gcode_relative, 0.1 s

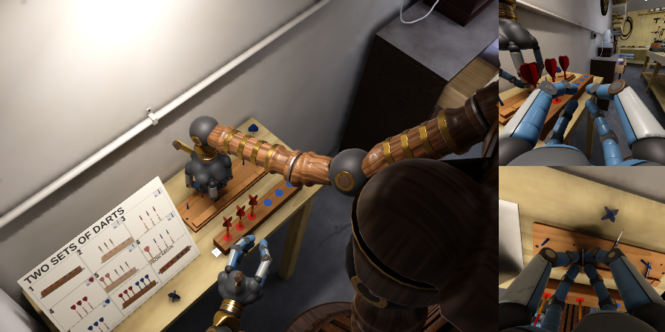R 670 68 66, -3 0 -100, -52 -86 2, 21, tips 0 -20 179, 21 0 179, 0 20 179, -20 0 178. L 428 112 92, 43 -90 0, -64 -30 70, 28, tips 0 24 178, 24 0 179, 0 -24 179, -24 0 179. Base. Camera 46 575 1431, 37 -40 -84, -70 -71 3

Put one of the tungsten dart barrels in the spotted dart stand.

T1 G91 G1 X0.0 Y0.0 Z0.0 A0.0 B0.0 C0.0 S21.1
T2 G91 G1 X0.4 Y-0.6 Z0.4 A0.0 B0.0 C0.0 S28.5
